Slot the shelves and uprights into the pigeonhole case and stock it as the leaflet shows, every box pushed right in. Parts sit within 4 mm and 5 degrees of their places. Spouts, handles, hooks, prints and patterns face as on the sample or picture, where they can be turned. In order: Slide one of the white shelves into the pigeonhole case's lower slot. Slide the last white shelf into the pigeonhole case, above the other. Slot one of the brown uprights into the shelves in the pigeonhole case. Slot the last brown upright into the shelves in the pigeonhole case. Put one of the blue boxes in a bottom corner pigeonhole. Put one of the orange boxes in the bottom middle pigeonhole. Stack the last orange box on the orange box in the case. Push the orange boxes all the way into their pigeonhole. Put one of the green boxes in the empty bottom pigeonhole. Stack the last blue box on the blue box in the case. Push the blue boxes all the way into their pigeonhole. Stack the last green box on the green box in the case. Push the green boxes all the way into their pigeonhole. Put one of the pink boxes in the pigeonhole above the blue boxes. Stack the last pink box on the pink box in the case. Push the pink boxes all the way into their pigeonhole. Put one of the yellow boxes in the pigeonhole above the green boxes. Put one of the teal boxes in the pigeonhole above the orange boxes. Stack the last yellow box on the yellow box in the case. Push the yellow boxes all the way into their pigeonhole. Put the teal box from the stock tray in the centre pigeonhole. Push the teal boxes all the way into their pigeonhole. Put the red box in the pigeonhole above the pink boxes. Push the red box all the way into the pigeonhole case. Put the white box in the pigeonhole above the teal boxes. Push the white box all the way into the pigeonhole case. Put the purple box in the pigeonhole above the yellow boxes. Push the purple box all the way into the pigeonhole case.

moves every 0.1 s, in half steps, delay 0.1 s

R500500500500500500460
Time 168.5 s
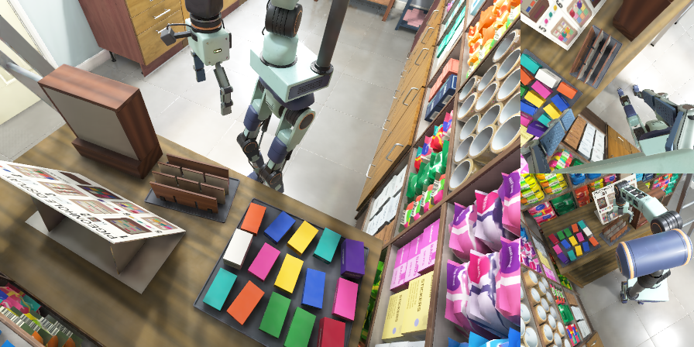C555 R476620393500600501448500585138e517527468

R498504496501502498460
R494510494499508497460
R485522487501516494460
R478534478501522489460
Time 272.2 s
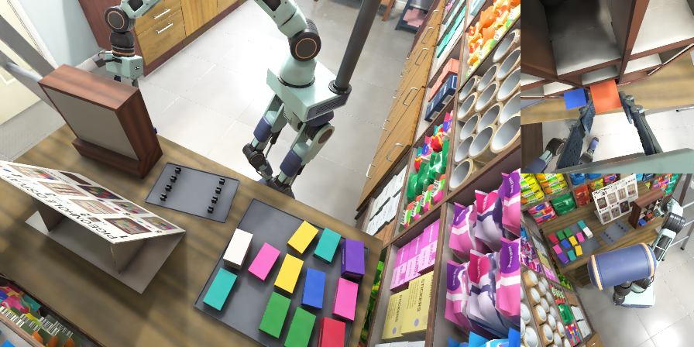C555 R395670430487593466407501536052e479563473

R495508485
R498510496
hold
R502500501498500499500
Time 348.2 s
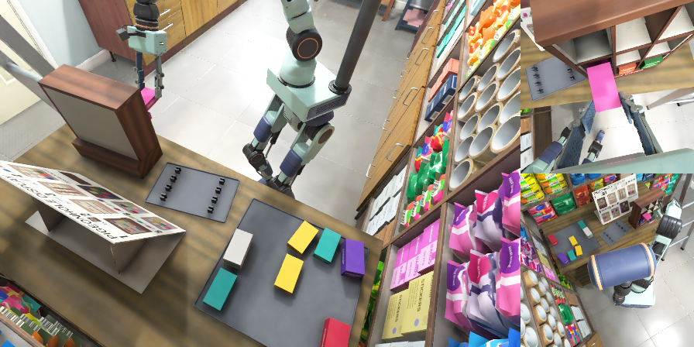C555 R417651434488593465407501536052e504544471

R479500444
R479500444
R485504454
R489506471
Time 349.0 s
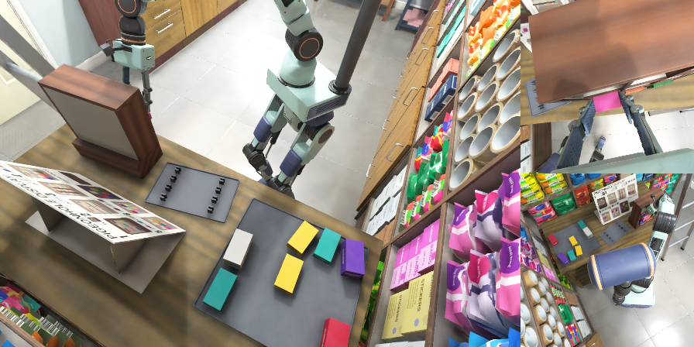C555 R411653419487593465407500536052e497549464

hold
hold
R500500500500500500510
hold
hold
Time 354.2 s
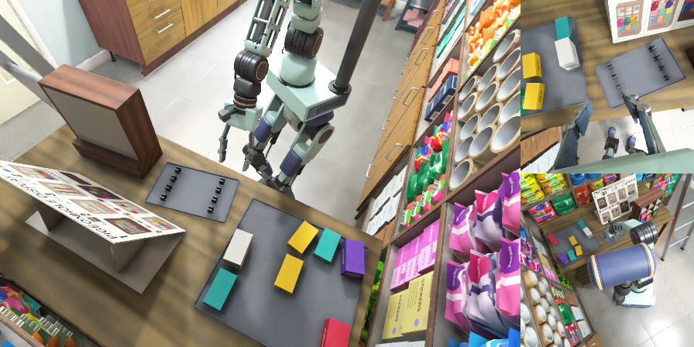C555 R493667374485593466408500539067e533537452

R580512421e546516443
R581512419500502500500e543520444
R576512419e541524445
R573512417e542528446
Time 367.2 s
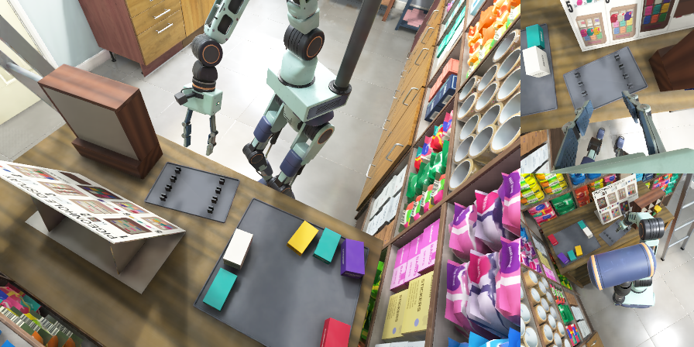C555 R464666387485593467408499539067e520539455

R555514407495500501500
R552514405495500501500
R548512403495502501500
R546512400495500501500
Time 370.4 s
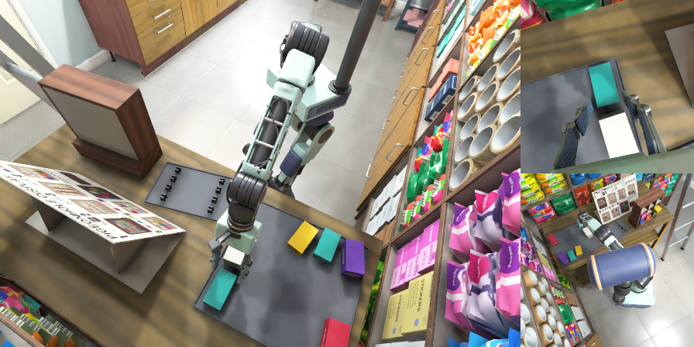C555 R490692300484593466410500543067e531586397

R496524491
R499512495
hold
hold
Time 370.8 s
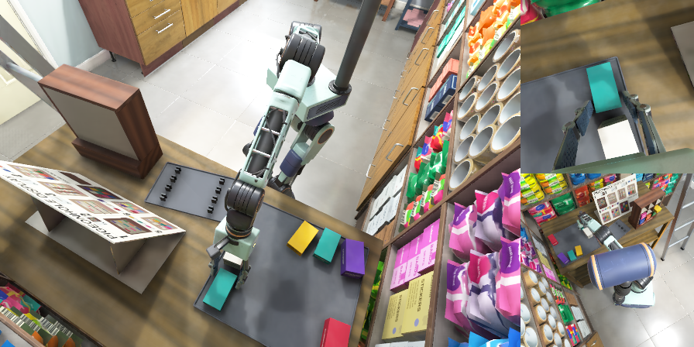C555 R489696299484593466410500543067e530591395

R500500500500500500483
hold
hold
hold
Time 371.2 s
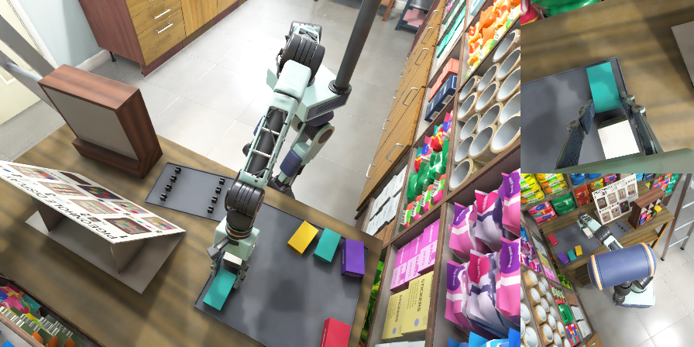C555 R489696299484593466410500543053e530591395

hold
hold
R500484500
R499464502
R500432504
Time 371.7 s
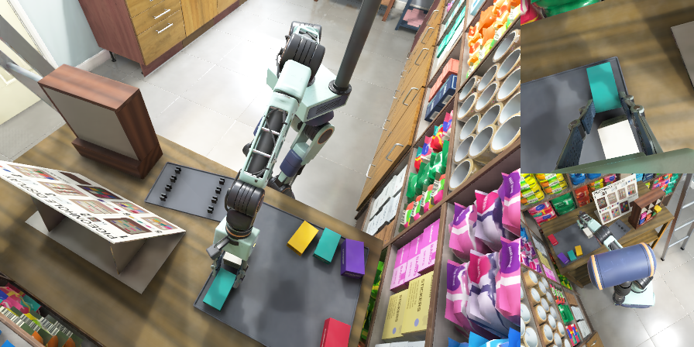C555 R489695299484593466410500543052e530590395

R499408509500498500500
R499400525
R497404542
R495418564
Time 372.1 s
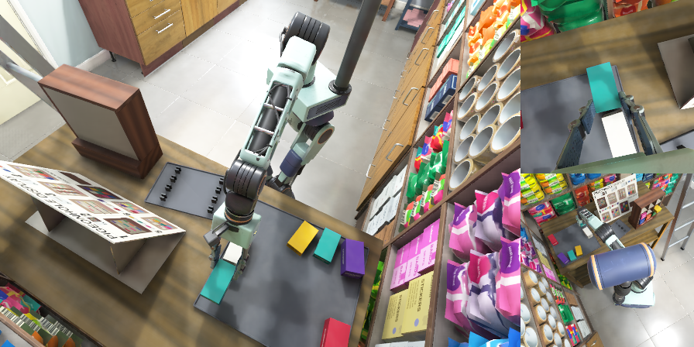C555 R489678301485593466409500542052e531579401

R492434583e513416563
R487454596
R485468602502498501500
R481482606
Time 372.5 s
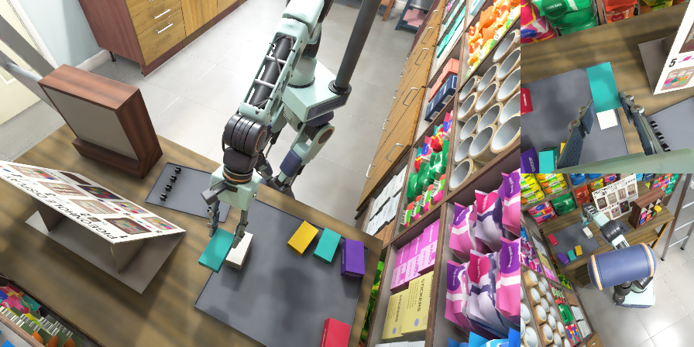C555 R487663318484592465409501542052e533560414

R480490608
R475498608
R474500605501498498500
R473504604
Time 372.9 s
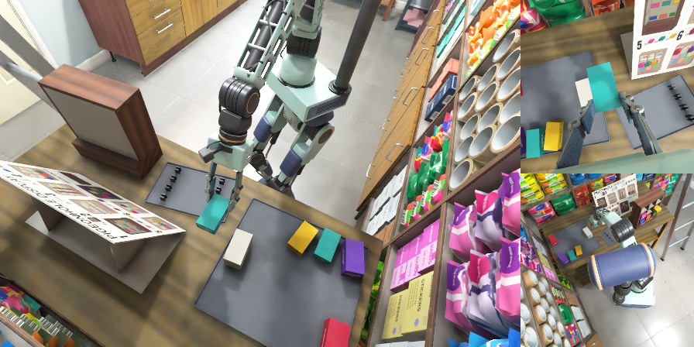C555 R483660341484592465409500541052e532548430

R470506605
R469508602503500499500
R466510603
R465510602
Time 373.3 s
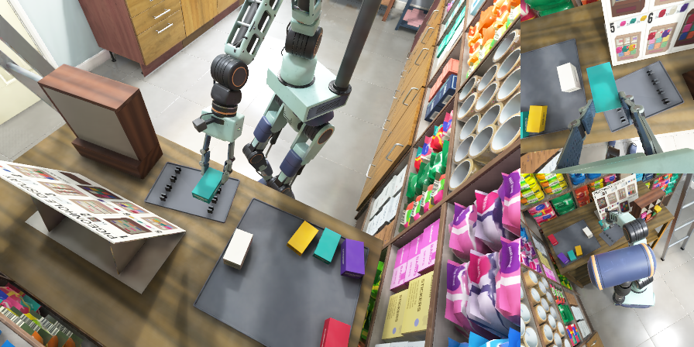C555 R477661364485592465408500540052e529541444

R462510603502498501500
R459508601
R456510601
R454510596
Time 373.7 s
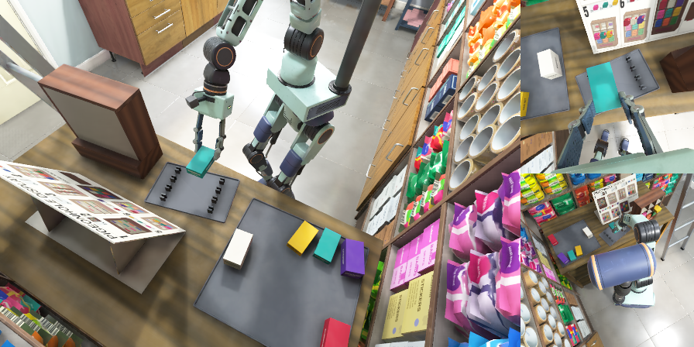C555 R469663386485593465408500539052e526538455

R452508597
R449506597501498498500
R445506595
R443506592
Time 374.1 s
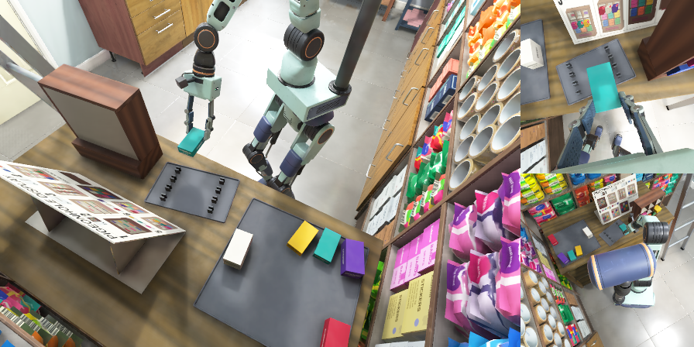C555 R459665407486593465408501539052e523537463

R441504591e475506511
R438500589502500501500
R433498584
R427496583502498501500
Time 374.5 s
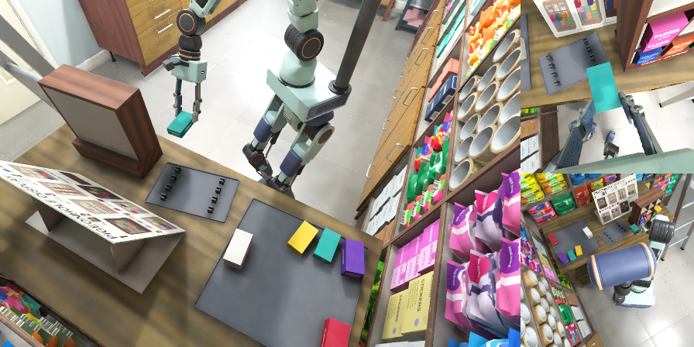C555 R446665427487593465408501538052e517538467

R423492578
R420490572
R414486566
R409482554502500501500
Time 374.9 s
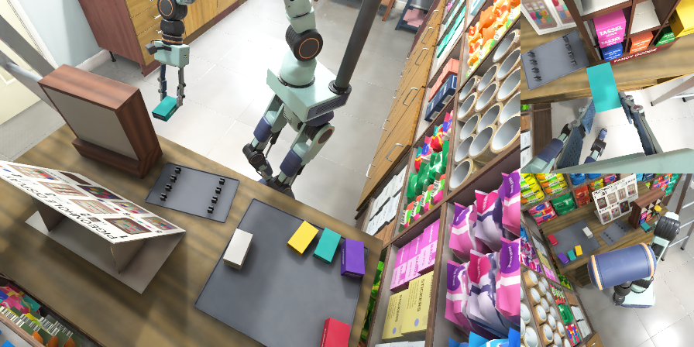C555 R430664444487593465407501537052e507542470

R406478536
R405478505
R411480482
R441486466
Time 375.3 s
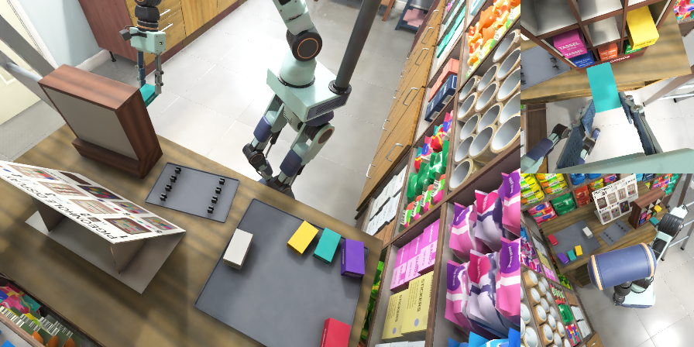C555 R410660452488593465407501537052e495549471

R469492466499500502500
R489496480
hold
hold
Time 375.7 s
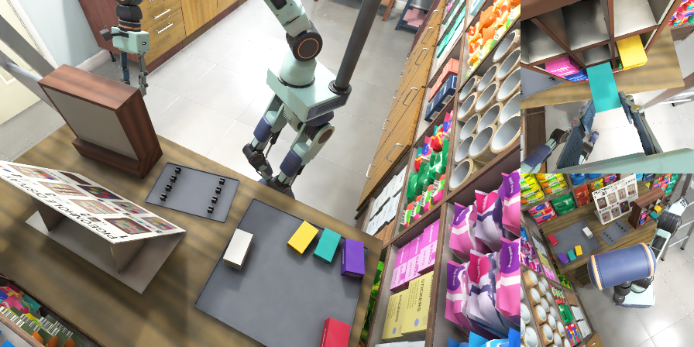C555 R401658446488593465407501536052e489554468

hold
hold
hold
hold
R495502488
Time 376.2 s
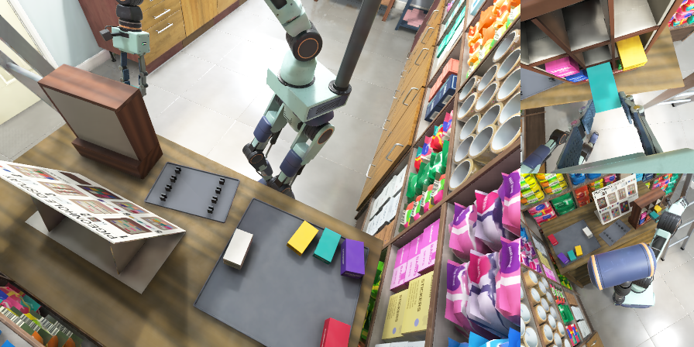C555 R401658446487593465407501537052e489554469

R489502475500498500500
R483502458
R480500447
R478500441
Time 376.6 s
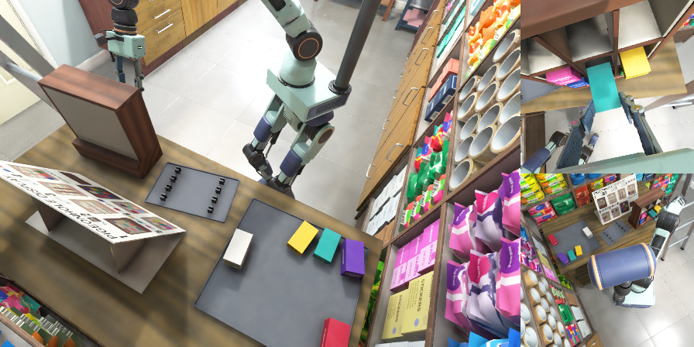C555 R398658439488593465407501536052e488556466

R478500441
R484504456
R489506471
R496508486
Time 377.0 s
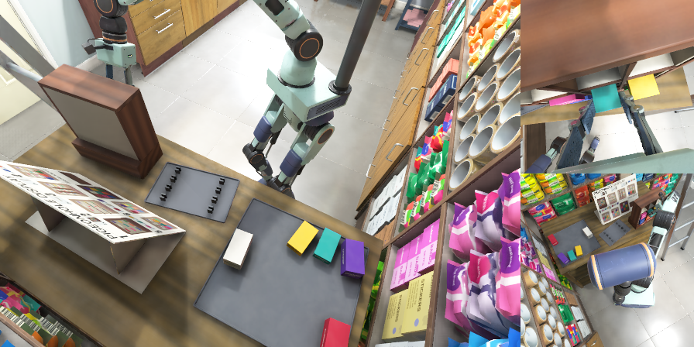C555 R394659429488593465407501536052e484560461

R499510495
hold
hold
hold
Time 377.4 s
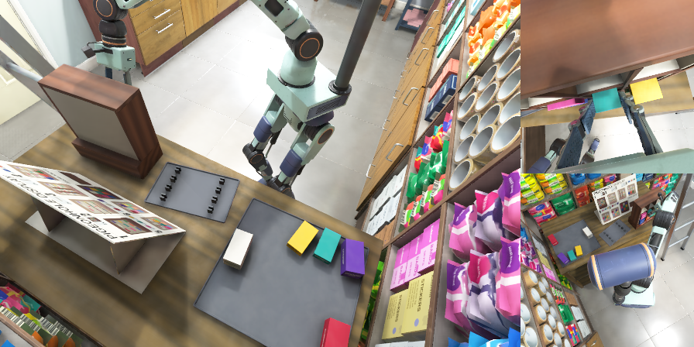C555 R393660427487593465407501536052e483561461

R500500500500500500515
hold
hold
hold
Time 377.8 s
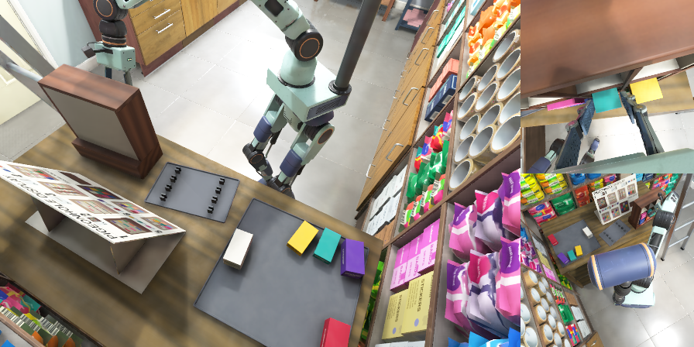C555 R393660427487593465407501536065e483561461

hold
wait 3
R503484506
R507468511
R526450515503502499500
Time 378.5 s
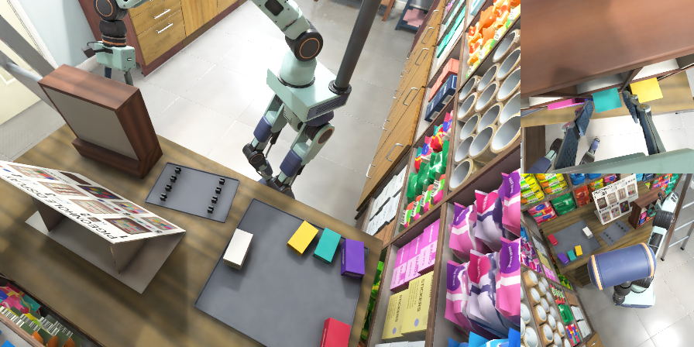C555 R394659428488593465407501536067e484560461

R550448510505502499500e553454491
R578464492510504499500e569448484
R597488475511506497500e577450482
R605504466511506497500
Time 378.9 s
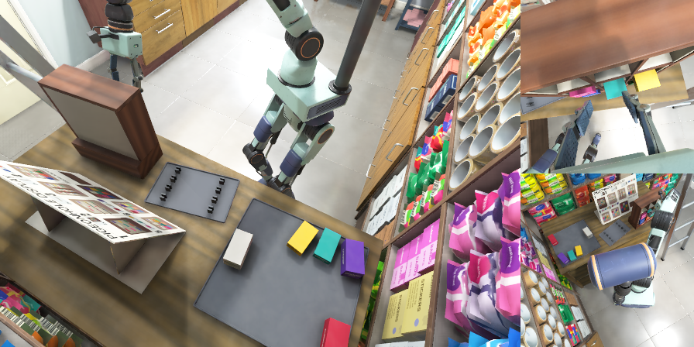C555 R404650429487594469407500538067e495551460

R604508463511504497500
R603510460509504496500
R603514457509506496500
R603514457509506496500
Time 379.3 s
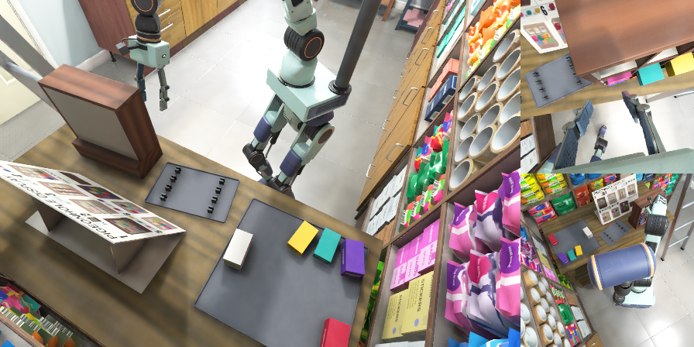C555 R426651421487596476409498541067e511542458

R601514456507504495500
R599516455505504496500
R600516454505506496500
R599516453504506498500
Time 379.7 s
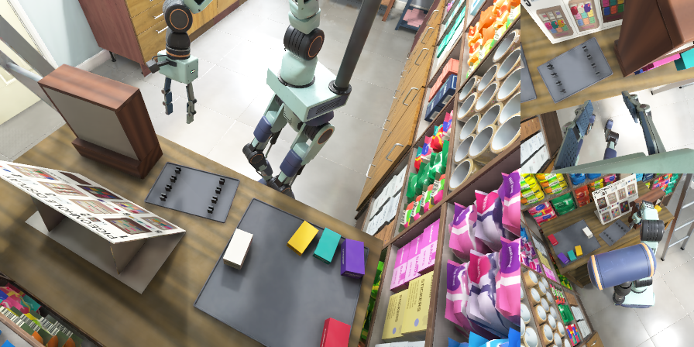C555 R448654411488598482411497545067e523538458

R600516451504504498500
R598518450504504498500
R599518448501506498500
R597518447501506498500
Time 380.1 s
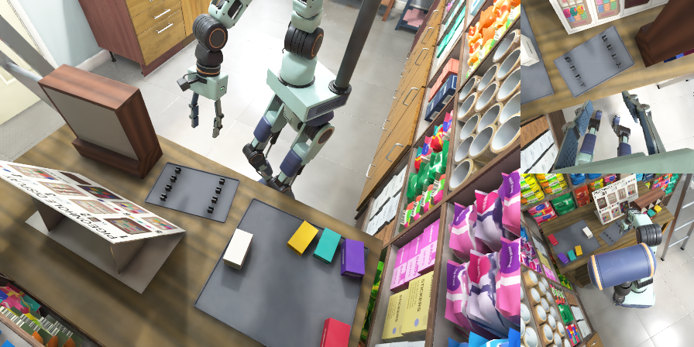C555 R470657401488598486412496548067e531536458

R597516447498504499500
R595518446498504499500
R594518445498506499500
R594520445498506499500
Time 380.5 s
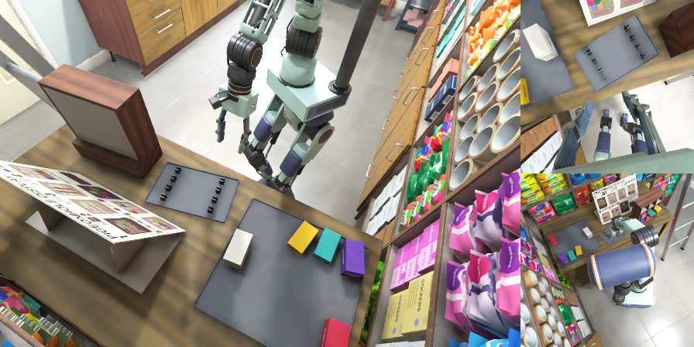C555 R490661389487598486414496551067e537536456

R593520443496506500500
R591520442495504501500e531508467
R591520442495504501500e535510463
R592520440493504500500
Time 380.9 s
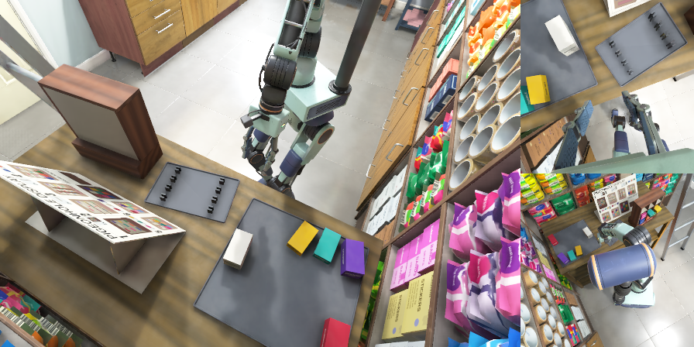C555 R510666376486598485417496555067e542537449

R589520438493506500500
R590522436492506502500
R591522434491504504500
R585524436491504504500
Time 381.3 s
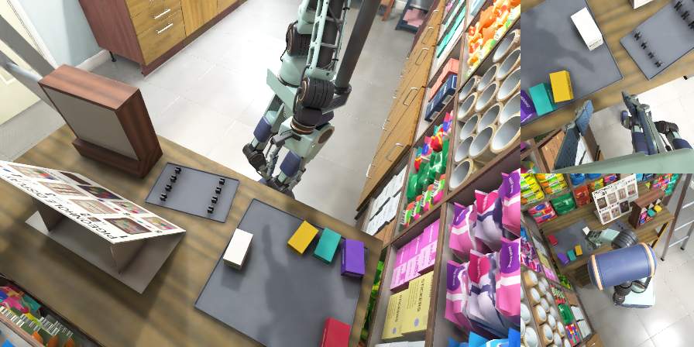C555 R530670363483597481419497559067e551541439

R582526434489504503500
R581528431489504503500
R572528435488504505500
R549528450491504504500
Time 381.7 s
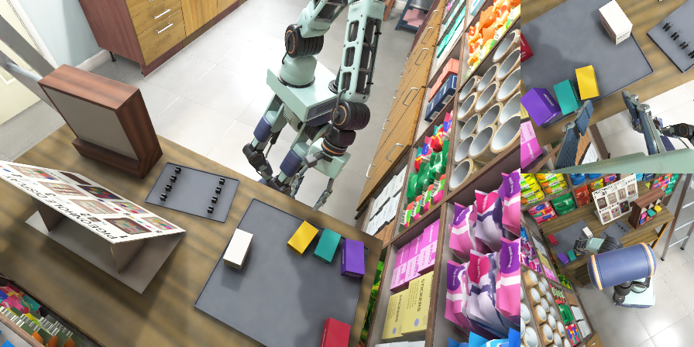C555 R548676348479595475421499561067e563548430

R528522468494502503500
R508512486
R502504497
hold
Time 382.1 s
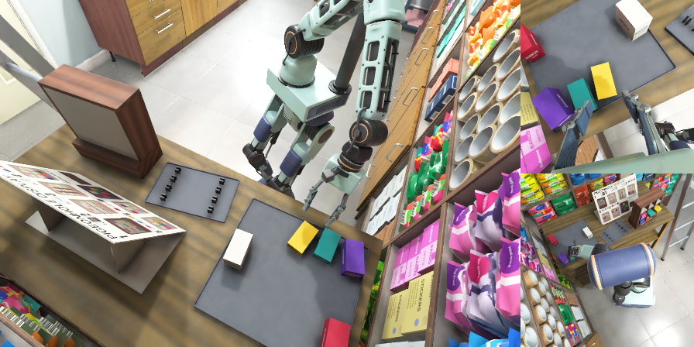C555 R555681340476593471422499563067e571554424

hold
hold
hold
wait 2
R496512495500500500495
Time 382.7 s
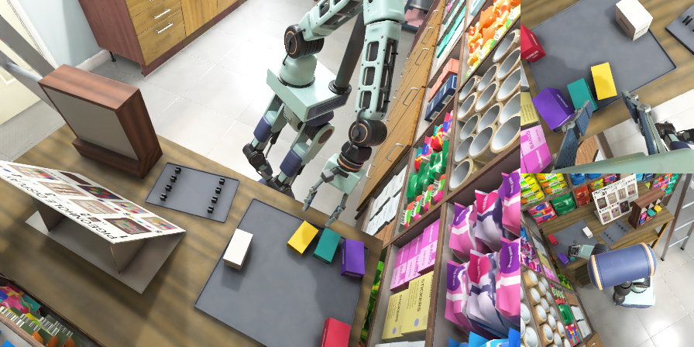C555 R555681340476593471422500563067e571554424

R490526490
R487538486
R487540486
R492534491
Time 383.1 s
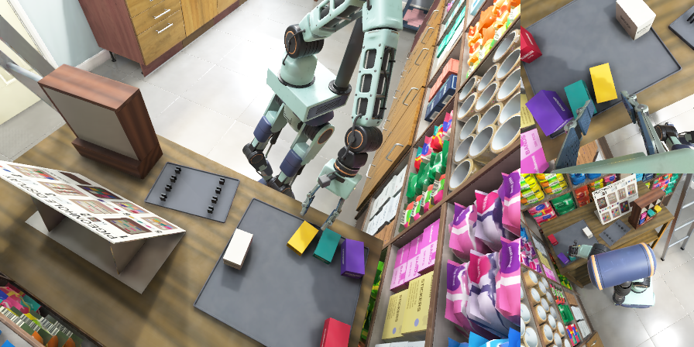C555 R553686339476593471422499563062e571557421

R493528492
R495524493
R495522493
R495520493
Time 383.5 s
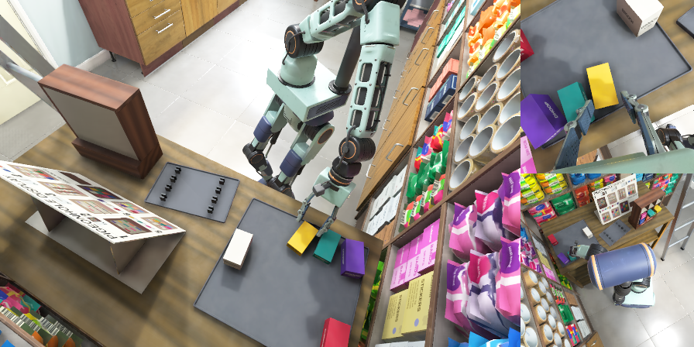C555 R552692337476593471422499563062e571561416

R496518495
R498512496
hold
hold
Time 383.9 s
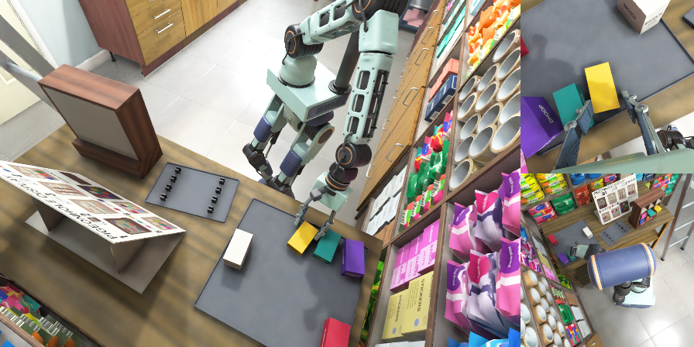C555 R551696336476593471422500563062e571564414

hold
R500500500500500500488
hold
hold
hold
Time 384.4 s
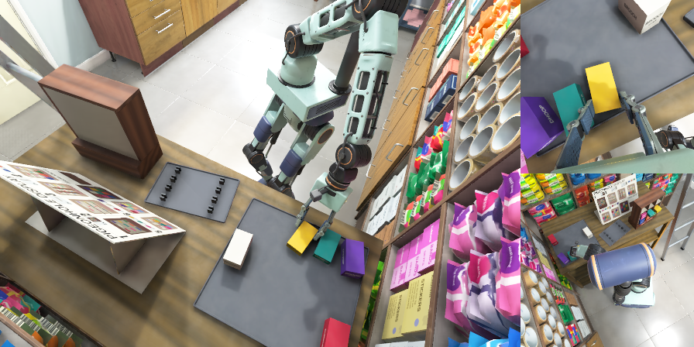C555 R551696335476593471422500563053e571564414

hold
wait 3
R499484502
R495464504
R479440516
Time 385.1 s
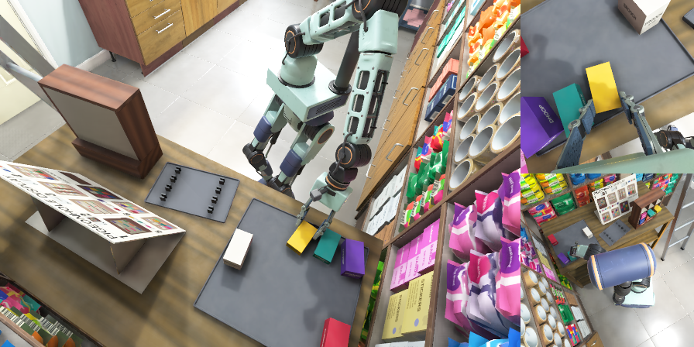C555 R551695336476593471422500563052e571563414

R461428533501498498500
R440432549499496497500
R428446562501494498500
R423456566502494497500
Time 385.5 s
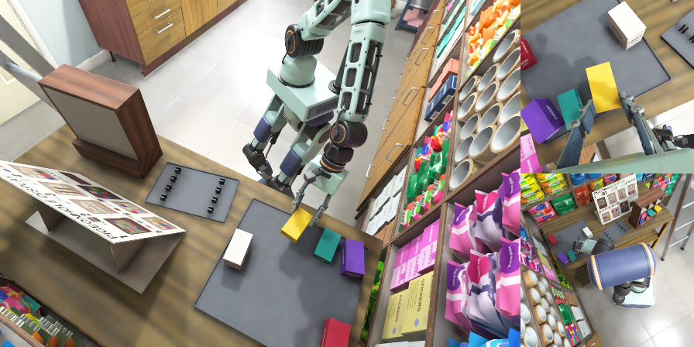C555 R543681342478593470421501562052e563552424

R420458567502494497500
R418462571502494497500
R421466570503494495500
R420468572503496495500
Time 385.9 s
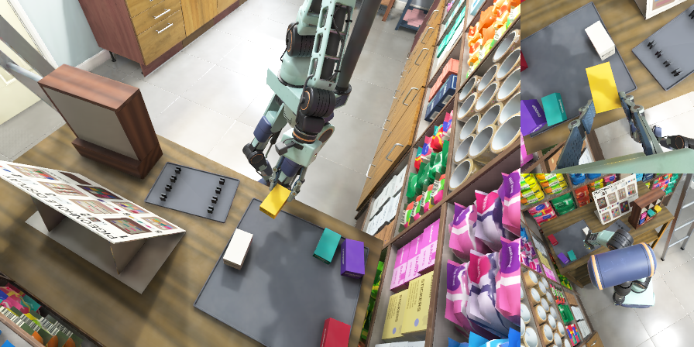C555 R526672357482594470418503557052e549542438

R420470572503496495500
R418472575503494495500
R416474574501494494500
R417476572503494495500
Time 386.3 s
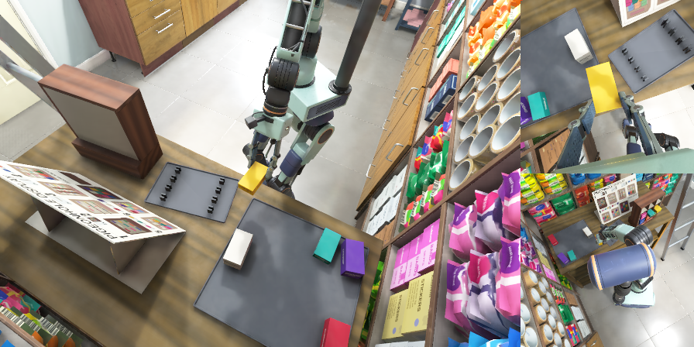C555 R509665373487595470416506554052e539536453

R416476574502494497500
R416478574502494497500
R415480576502494497500
R416482574503494499500
